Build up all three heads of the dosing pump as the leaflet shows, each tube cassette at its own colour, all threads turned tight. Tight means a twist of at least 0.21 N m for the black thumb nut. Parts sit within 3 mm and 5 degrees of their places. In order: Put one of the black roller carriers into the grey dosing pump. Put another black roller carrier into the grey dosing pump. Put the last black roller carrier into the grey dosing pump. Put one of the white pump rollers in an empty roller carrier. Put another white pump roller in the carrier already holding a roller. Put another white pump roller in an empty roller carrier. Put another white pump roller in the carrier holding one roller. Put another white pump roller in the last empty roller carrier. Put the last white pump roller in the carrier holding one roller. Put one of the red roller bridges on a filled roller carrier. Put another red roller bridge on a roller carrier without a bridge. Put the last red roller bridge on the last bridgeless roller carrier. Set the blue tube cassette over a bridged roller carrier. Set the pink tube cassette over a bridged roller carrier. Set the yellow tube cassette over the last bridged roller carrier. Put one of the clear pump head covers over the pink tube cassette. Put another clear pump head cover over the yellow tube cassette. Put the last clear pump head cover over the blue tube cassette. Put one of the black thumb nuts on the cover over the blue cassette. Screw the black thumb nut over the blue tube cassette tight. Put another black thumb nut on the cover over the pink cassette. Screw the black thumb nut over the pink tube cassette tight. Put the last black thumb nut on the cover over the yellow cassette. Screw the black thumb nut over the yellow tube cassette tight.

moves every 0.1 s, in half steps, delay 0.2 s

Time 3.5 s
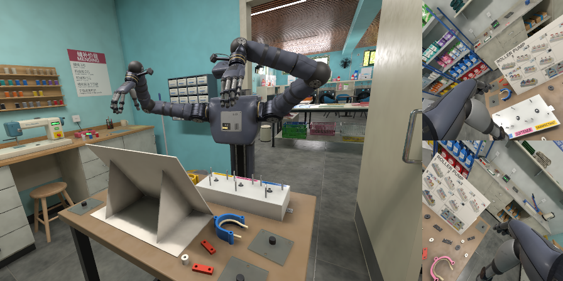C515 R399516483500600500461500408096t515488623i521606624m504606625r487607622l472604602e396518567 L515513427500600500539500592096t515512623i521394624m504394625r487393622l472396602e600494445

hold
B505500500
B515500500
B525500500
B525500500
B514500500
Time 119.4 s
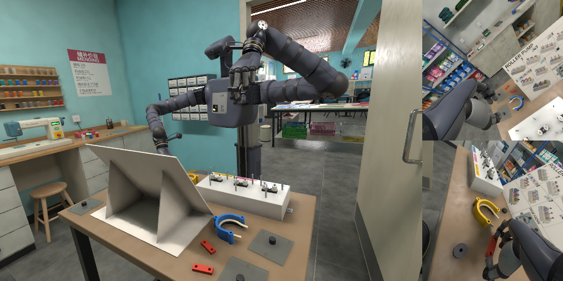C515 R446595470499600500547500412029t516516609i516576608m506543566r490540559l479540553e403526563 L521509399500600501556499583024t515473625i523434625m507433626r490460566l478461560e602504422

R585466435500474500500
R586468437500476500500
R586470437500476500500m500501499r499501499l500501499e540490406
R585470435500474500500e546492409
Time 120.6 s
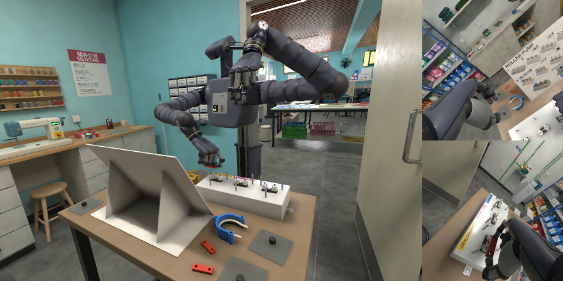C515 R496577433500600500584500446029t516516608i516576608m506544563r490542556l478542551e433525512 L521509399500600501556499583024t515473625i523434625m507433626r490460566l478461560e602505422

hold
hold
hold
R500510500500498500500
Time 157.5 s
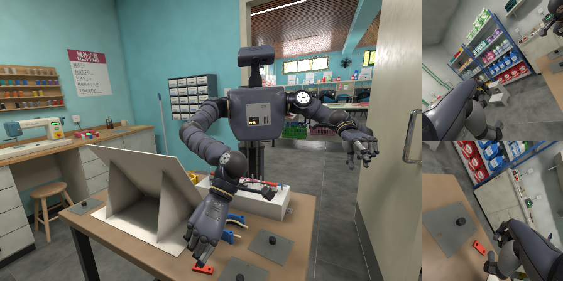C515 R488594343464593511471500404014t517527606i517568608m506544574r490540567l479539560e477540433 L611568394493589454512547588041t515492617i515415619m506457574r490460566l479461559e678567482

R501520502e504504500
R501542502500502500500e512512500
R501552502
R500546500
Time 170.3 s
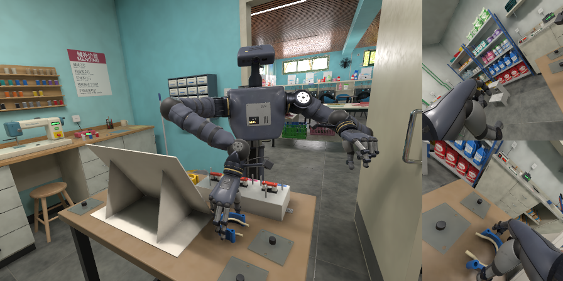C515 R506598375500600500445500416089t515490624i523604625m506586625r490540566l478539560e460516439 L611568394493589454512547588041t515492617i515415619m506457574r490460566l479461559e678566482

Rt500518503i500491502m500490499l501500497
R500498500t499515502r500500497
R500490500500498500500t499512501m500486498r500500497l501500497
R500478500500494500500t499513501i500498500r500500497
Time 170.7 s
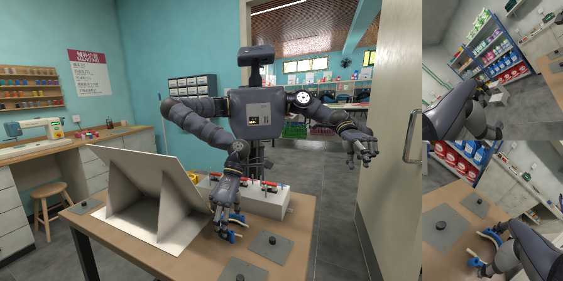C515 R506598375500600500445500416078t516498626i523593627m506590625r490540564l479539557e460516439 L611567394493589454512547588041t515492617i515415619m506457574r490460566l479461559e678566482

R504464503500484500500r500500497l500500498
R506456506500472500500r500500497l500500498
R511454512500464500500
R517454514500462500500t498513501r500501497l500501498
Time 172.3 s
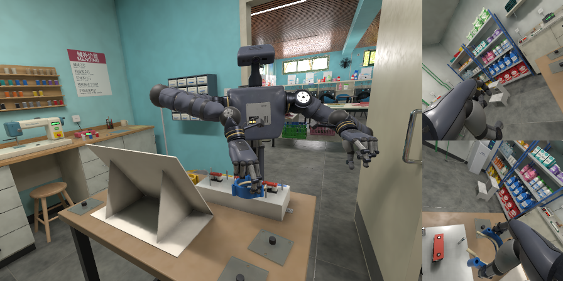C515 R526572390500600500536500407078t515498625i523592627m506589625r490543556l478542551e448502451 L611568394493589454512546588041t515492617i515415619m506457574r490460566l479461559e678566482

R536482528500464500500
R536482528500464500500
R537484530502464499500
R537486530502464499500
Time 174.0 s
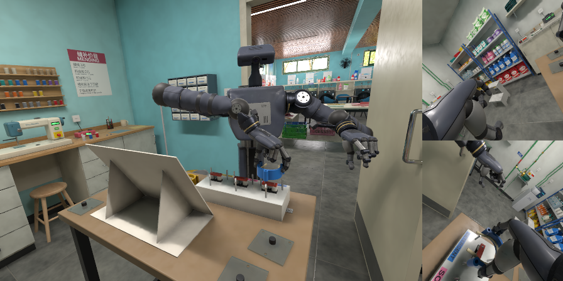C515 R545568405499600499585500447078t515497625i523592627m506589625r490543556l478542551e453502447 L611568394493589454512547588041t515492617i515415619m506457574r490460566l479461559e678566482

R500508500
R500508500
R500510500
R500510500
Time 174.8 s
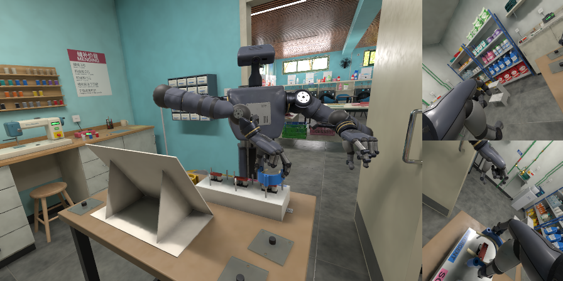C515 R545572405499600498585500447078t515497625i523592627m506589625r490543556l478542551e453504446 L611568394493589454512547588041t515492617i515415619m506457574r490460566l479461559e678566482

hold
R500504500
R498508501
R498508501
R500508500t499513501i500498500
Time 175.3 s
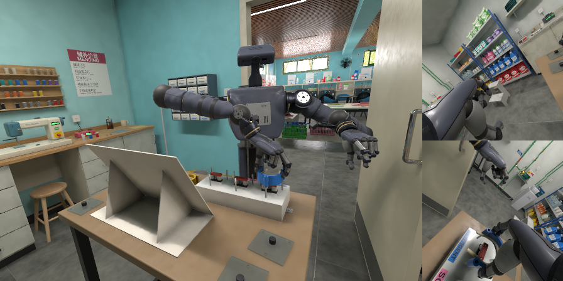C515 R545573405499600498585500447078t515497625i523591627m506589625r490543556l478542551e453504446 L611568394493589454512547588041t515492617i515415619m506457574r490460566l479461559e678566482

R500508500
R500506500
R500504500
hold
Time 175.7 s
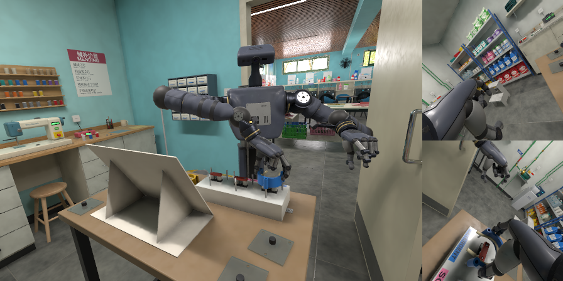C515 R545574404499600498585500447077t515497625i523591627m506589625r490543556l478542551e453505446 L611568394493589454512547588041t515492617i515415619m506457574r490460566l479461559e678566482

hold
hold
R500506500
R500514500e504500498
R500518500
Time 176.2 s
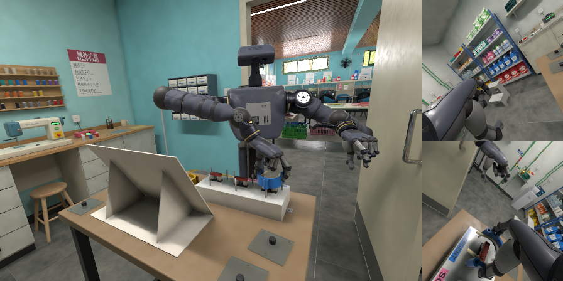C515 R545576404499600498585500447077t515497625i523591627m506588625r490543556l478542551e453506446 L611568394493589454512547588041t515492617i515415619m506457574r490460566l479461559e678566482

R500514500
R498510501
hold
R501502502
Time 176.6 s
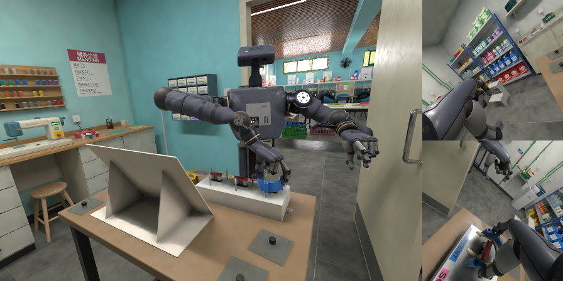C515 R545578404499600498585500447077t515497625i523591627m506588625r490543556l478542551e453506445 L611568394493589454512547588041t515492617i515415619m506457574r490460566l479461559e678566482

R503502501
R500502500
R498502501
R498502501
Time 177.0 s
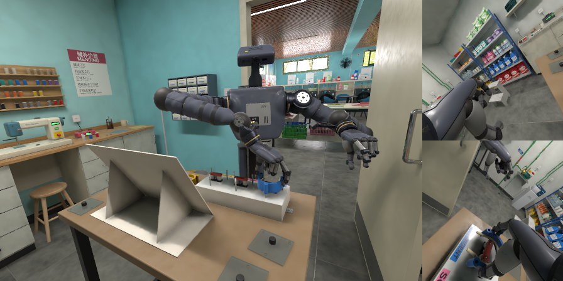C515 R545579404499600498585500447077t515497625i523591627m506588625r490543556l478542551e454507445 L611568394493589454512547588041t515492617i515415619m506457574r490460566l479461559e678566482

R500504500
R500506500
R500504500
R500502500
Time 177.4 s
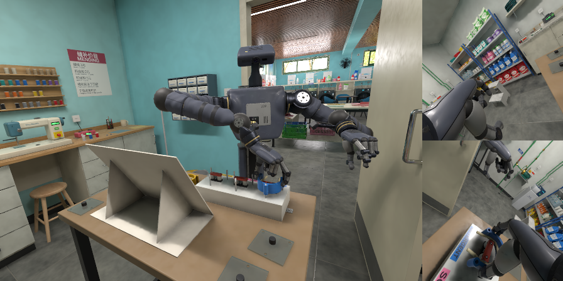C515 R545580404499600498585500447077t515497625i523591627m506589625r490543556l478542551e454507445 L611568394493589454512547588041t515492617i515415619m506457574r490460566l479461559e678566482

hold
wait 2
R501502502
R501504502
R500506500
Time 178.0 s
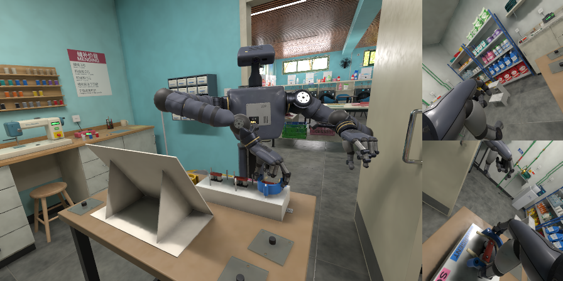C515 R545581404499600498585500447077t515497625i523591627m506588625r490543556l478542551e454508445 L611568394493589454512547588041t515492617i515415619m506457574r490460566l479461559e678566482

R500508500
R500508500
R498506501
R498506501
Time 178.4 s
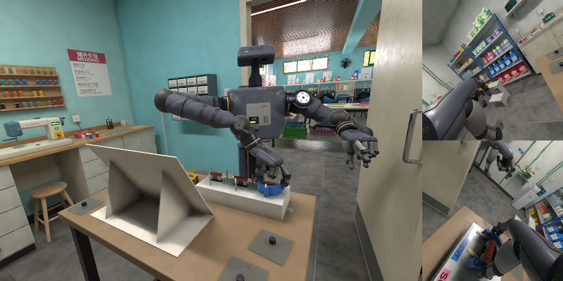C515 R545582404499600498585500447077t515497625i523591627m506588625r490543556l478542551e454508444 L611568394493589454512547588041t515492617i515415619m506457574r490460566l479461559e678566482

hold
R500502500
hold
hold
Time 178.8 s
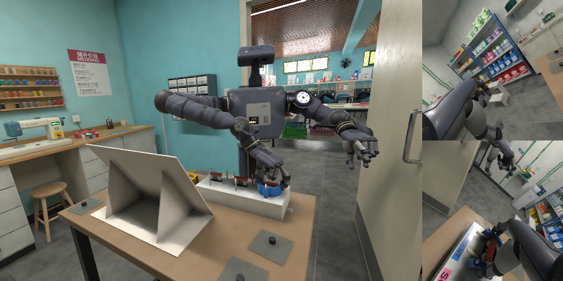C515 R545583404499600498585500447080t515496624i523592627m506590626r490543556l478542551e454509444 L611568394493589454512547588041t515492617i515415619m506457574r490460566l479461559e678566482

Rt500506501m500493500
Rt500501500i500501500m500500501
Rt500499500i500502500m500502500
Rt500498500i500503500m500502500
Ri500501500
Ri500498500
L497492499502502499500
R500496500 L493480499506502499500
R500486500498498501500t500498500i500502500m500503500 L485464494511504499500
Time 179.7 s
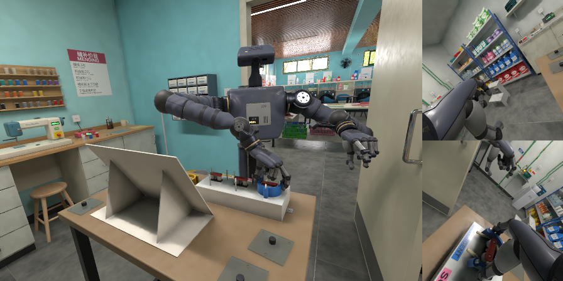C515 R545583404499600498585500447082t515494625i523592627m506591625r490543556l478542551e454509444 L611567394493589454513546588041t515492617i515415619m506457574r490460566l479461559e678566481

R498474501500494500500 L474448489515506499500
R492466502500484500500t500499500i500502500m500504500r500499501l500500501 L462436484519508497500
R479464500500472500500t500501500i500504499m500508500r500498504l500498503 L452426483522510495500
R468468499500466500500i500505499l501498505 L444418481525512496500
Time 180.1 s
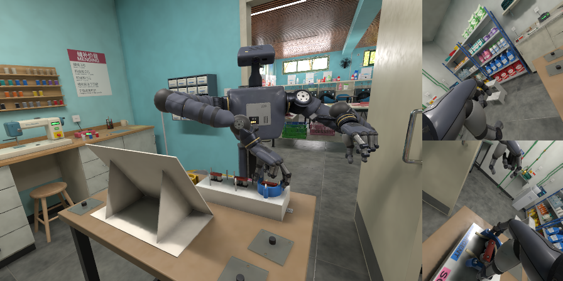C515 R545578405499600498588500452086t515492624i523593627m506594625r490543556l478542551e453507446 L606557392493593464517536592041t515492617i515415619m506457574r490460566l479461559e673562468

R462474500502464499500i500506499r500499507l500499503e470510521 L441416480527512495500
R458480502502464499500r500499505l501498503 L442418481526512493500
R456484503500464500500r500499504l501498503 L443420483523512492500
R456486503500464500500i500501500r500500502l501499504 L447426483521510493500e444408439
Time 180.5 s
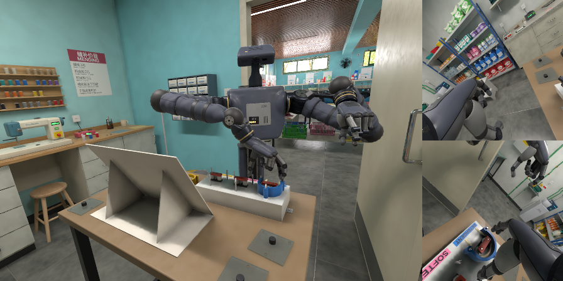C515 R537572405500600498597500475092t515493624i523600626m506601625r490541563l478540555e447509450 L594540388495598483527517595041t515492617i515415619m506457574r490460566l479461559e658549446

R455488502501464502500r500500502 L453436485519508494500e464400458
R454492503501462502500 L464454488513506495500e478416476
R455492502502462499500 L473476492510506497500e481448485
R455492502502464499500 L485490494506504499500e490476494
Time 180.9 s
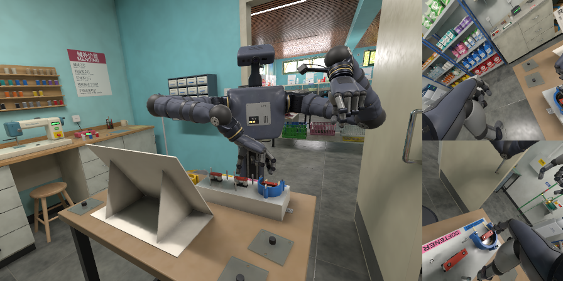C515 R528570405500600498600500499092t515493624i523601626m506601625r490540565l479539559e443514453 L584527386499600497533503594041t515492617i515415619m506457574r490460566l479461559e648530436

R454494503500464500500 L494496497e494490497
R454496503501464502500 Le500500500
R454498503501464502500
R459502500501466502500
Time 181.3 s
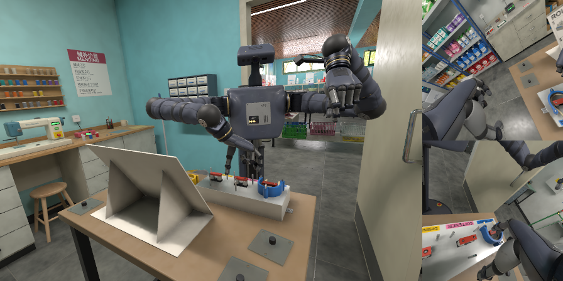C515 R517569406501600498596499529092t515493624i523601626m506601625r490540566l479539559e442516454 L582525385500600501535499594041t515492617i515415619m506457574r490460566l479461559e647527435

R466510500501472502500
R479510500501480502500
hold
R498502501500498500500
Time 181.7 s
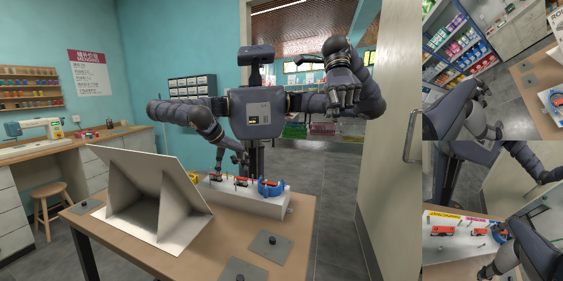C515 R510570406501600499588500547092t515493624i523601626m506601625r490540566l479539559e442518453 L582525385500600500535500594041t515492617i515415619m506457574r490460566l479461559e647527435

hold
hold
R500496500 L500496500
R502484499e502482499 L500486500e500486500
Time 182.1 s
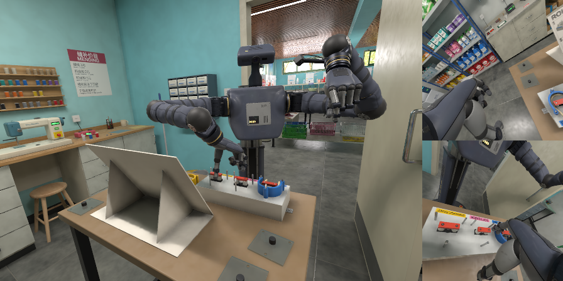C515 R509570406501600499587500549092t515493624i523601626m506601625r490540566l479539559e442518453 L582525385500600500535500594041t515492617i515415619m506457574r490460566l479461559e647527435

R502470499e502466499 L500472500e501470502
R501458502e500456500 L499458503e503456501
R499450503e500454500 L499448503e499452498
R498448501e500458500 L501448502e496454497
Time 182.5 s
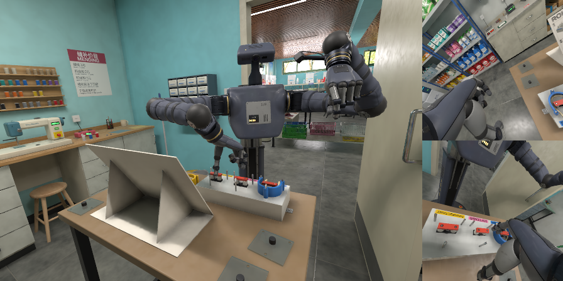C515 R510564406501600499587500549092t515493624i523601626m506601625r490540566l479539559e442512453 L582520385500600500535500594041t515492617i515415619m506457574r490460566l479461559e647521435

R500454500e500460500 L500456500e497458499
R500458500e500458500 L500458500e500458500
R500462500e500460500 L500462500e500460500
R500460500e500462500 L500460500e500460500
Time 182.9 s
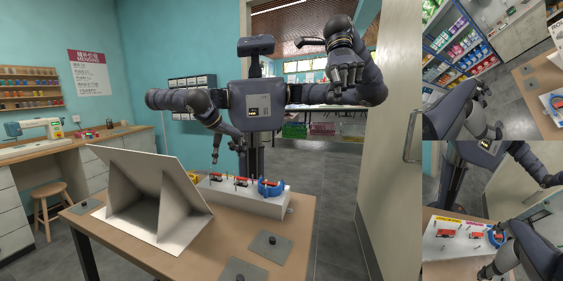C515 R510555406501600499587500549092t515493624i523601626m506601625r490540566l479539559e442503453 L582510385500600500535500594041t515492617i515415619m506457574r490460566l479461559e647511435

R501462502e500460500 L500462500e501462502
R500460500e500456500 L500458500e501460502
R500460500e502456499 L501458502e501458502
R500464500e502464499 L501466502e501464502
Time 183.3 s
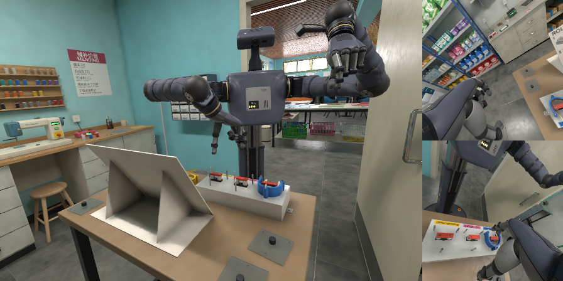C515 R510547406501600499587500549092t515493624i523601626m506601625r490540566l479539559e442494453 L581502385500600500535500594041t515492617i515415619m506457574r490460566l479461559e647503435

R501476502e500474500 L500478500e501474502
Re498486501
R500500500
hold
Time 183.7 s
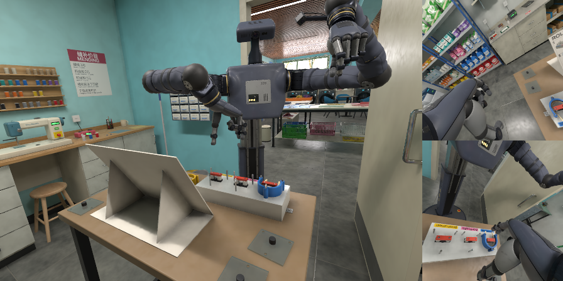C515 R510540406501600499587500549092t515493624i523601626m506601625r490540566l479539559e442488453 L582495385500600500535500594041t515492617i515415619m506457574r490460566l479461559e647497435

hold
hold
B500500499
B500500491
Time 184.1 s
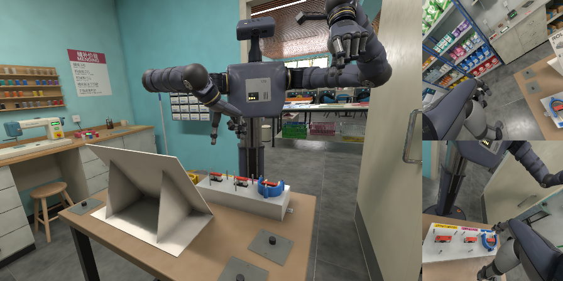C515 R510540406501600499587500549092t515493624i523601626m506601625r490540566l479539559e442488453 L582496385500600500535500594041t515492617i515415619m506457574r490460566l479461559e647497435

B500500479
B500500466
R494500501 L494500501 B500500455
B500500444
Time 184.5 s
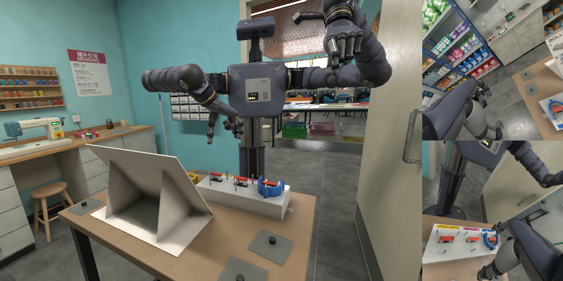C515 R503540409501600499590500544092t515493624i523601626m506601625r490540566l479539559e438488459 L574496384500600500540500592041t515492617i515415619m506457574r490460566l479461559e642497430

B500500436
L496498502 B500500430
R499500503 B500500425
B500500422
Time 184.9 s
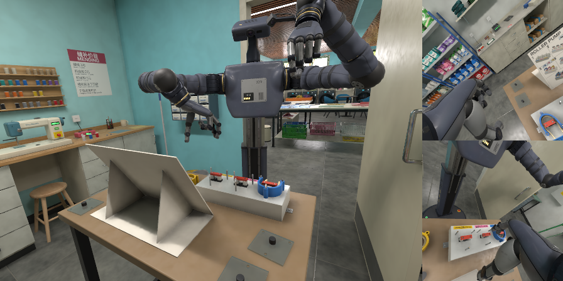C515 R482540421501600499596500527092t515493624i523601626m506601625r490540566l479539559e428488482 L547496383500600500556500583041t515492617i515415619m506457574r490460566l479461559e622497416

B500500422
B500500424
B500500427
B500500433
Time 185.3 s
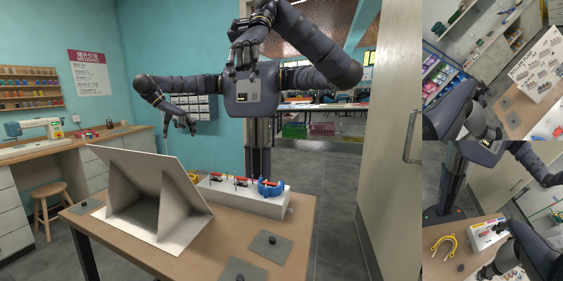C515 R459541441500600499600500504092t515493624i523601626m506601625r490540566l479539559e420488514 L513496390501600500574499568041t515492617i515415619m506457574r490460566l479461559e594497404

R502498499 B500500441
B500500450
L504500498 B500500460
B500500472
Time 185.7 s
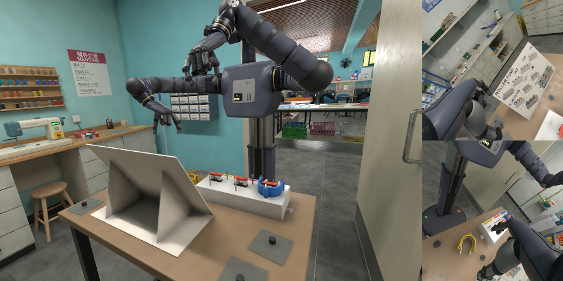C515 R445540461500600498599500486092t515493624i523601626m506601625r490540566l479539559e420488538 L489496400501600500585499553041t515492617i515415619m506457574r490460566l479461559e571497399

R504500498 B500500484
R504500495 L505500497
hold
hold
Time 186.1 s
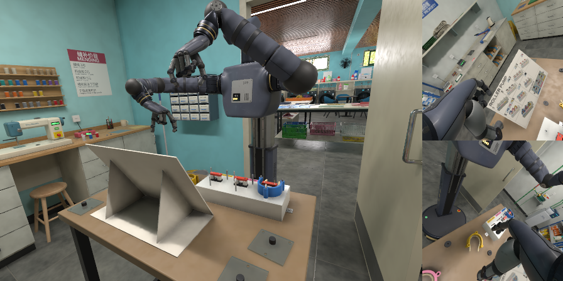C515 R441540467500600498598500480092t515493624i523601626m506601625r490540566l479539559e421488546 L482496404500600500588500548041t515492617i515415619m506457574r490460566l479461559e564497399

hold
hold
R499502519500490500500
R499508535500478500500
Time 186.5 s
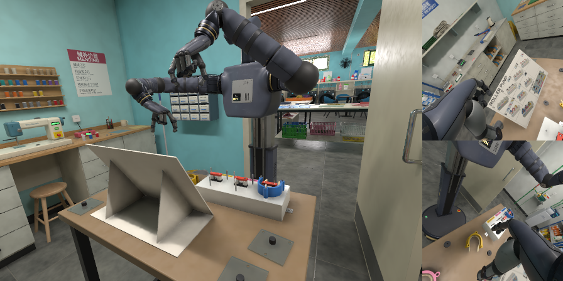C515 R442540466500600499598500481092t515493624i523601626m506601625r490540566l479539559e421488546 L483496404500600500588500548041t515492617i515415619m506457574r490460566l479461559e565497399

R499526548500470500500
R498542556500466500500
R495552557502464499500
R492556557502464499500
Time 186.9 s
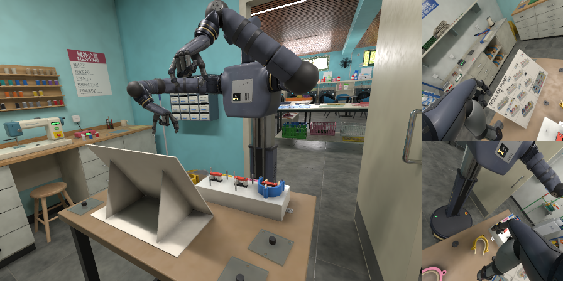C515 R441546476500600498600500501092t515493624i523601626m506601625r490540566l479539559e421491550 L483496404500600500588500548041t515492617i515415619m506457574r490460566l479461559e565497399

R487558551500464500500e500514512
R478558544501464502500
R469560535503464501500
R462560526502464499500
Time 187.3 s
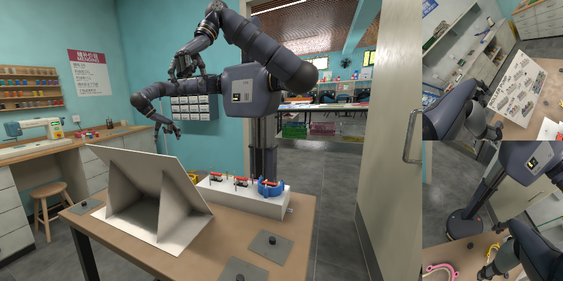C515 R437560488500600499595500531092t515493624i523601626m506601625r490540566l479539559e421495552 L483496404500600500588500548041t515492617i515415619m506457574r490460566l479461559e565497399

R453558514500464500500
R447558506501464502500
R445556503501464502500
R447556499501464502500e505516451
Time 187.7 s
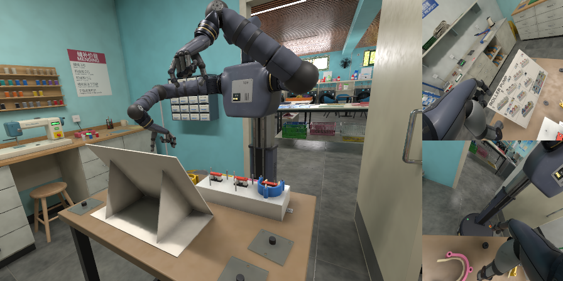C515 R427573491501600500584499555092t515493624i523601626m506601625r490540566l479539559e421500547 L483496404500600500588500548041t515492617i515415619m506457574r490460566l479461559e565497399

R451554497501466502500
R457552496501468502500
R472544499498474501500
R486534499498482501500
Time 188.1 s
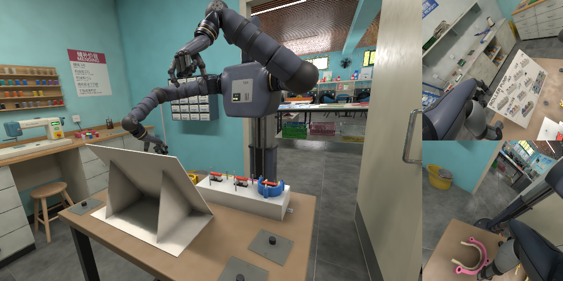C515 R418583491501600501569499572092t515493624i523601626m506601625r490540566l479539559e423505538 L483496404500600500588500548041t515492617i515415619m506457574r490460566l479461559e565497399

R493518499
R498504501501498502500
hold
hold
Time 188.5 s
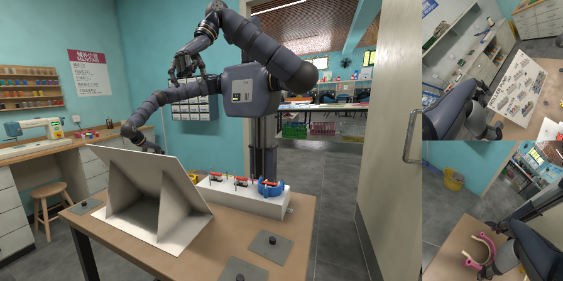C515 R416587491500600500563499577092t515493624i523601626m506601625r490540566l479539559e423507535 L483496404500600500588500548041t515492617i515415619m506457574r490460566l479461559e565497399

R500500500
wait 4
R500518500
R499536498
R501542497
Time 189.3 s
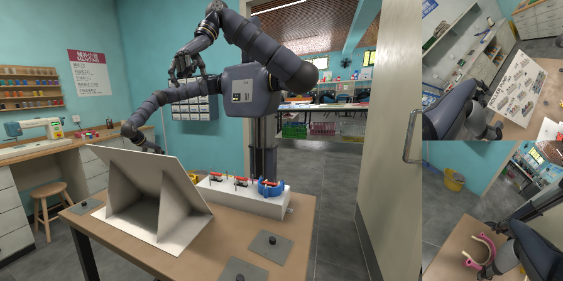C515 R416590491500600500563499577092t515493624i523601626m506601625r490540566l479539559e424508535 L483496404500600500588500548041t515492617i515415619m506457574r490460566l479461559e565497399

R501538497
R500528500
R501518502
R501508502
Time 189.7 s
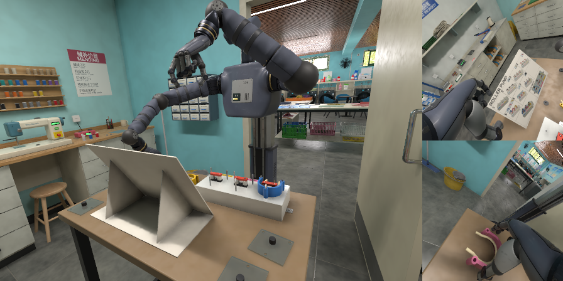C515 R415597490500600500563499577092t515493624i523601626m506601625r490540566l479539559e425512532 L483496404500600500588500548041t515492617i515415619m506457574r490460566l479461559e565497399

R500502500
hold
R500500500t500505500i500496500m500495500
hold
Rm500495500
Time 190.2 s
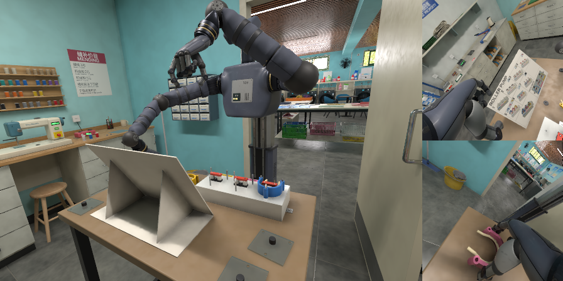C515 R416598490500600500563500577090t515494625i523600626m506600625r490540566l479539559e425513532 L483496404500600500588500548041t515492617i515415619m506457574r490460566l479461559e565497399

Rt500504500i500497500m500495500
Rt500505500m500495500
Ri500497500m500495500
Rt500499500i500497500m501500500
Rt500506501i500499500m500497500
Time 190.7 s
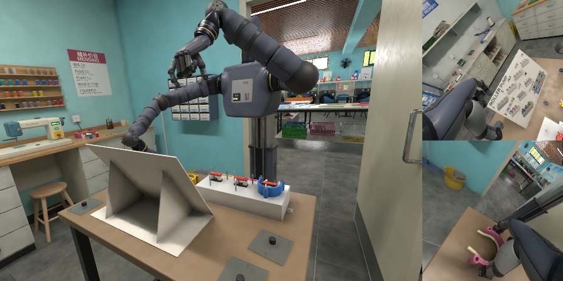C515 R415598490500600500563500577079t515500624i523594626m506593625r490540566l479539559e425513532 L483496404500600500588500548041t515492617i515415619m506457574r490460566l479461559e565497399

Rt500514501i500497501m500494500r500500497l500500498
Rt500521501i500495501m500491500
R500494500t500518500i500493501m500491499r500500497l501500497
R502484499i500492501r500500497l501501497e496484500
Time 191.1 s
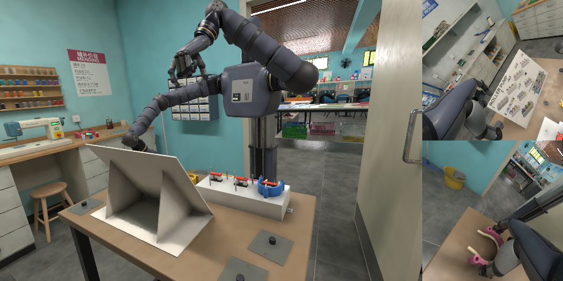C515 R416598490500600500563500577077t515502625i524595626m506593626r490540563l479539557e425513532 L483496404500600500588500548041t515492617i515415619m506457574r490460566l479461559e565497399

R513472495500504500500i499492501m500490499
R537466489500514500500r500500497l500500498
R562464480500522500500t501517500r500500497l500500498
R583466473499528498500
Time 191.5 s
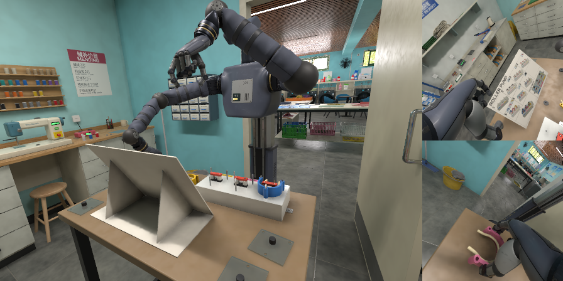C515 R421592489500600500568500573077t515502625i523594626m506593625r490540560l479540554e424510534 L483496404500600500588500548041t515492617i515415619m506457574r490460566l479461559e565497399

R595470469499530498500r500501497l500501498
R600470466500532500500e497490504
R602470465500532500500e498486496
R602470465499532498500r499501499l500501499
